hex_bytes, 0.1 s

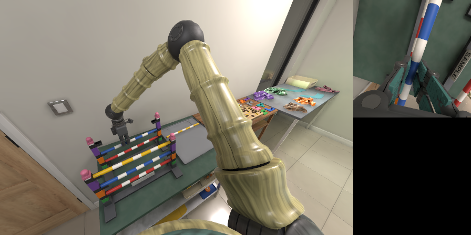R -329 562 530, 0 100 0, 59 0 -81, 17. Base. Camera 744, 0 57 82, 100 0 0

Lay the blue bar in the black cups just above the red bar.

8067FE806800800800C23800800800
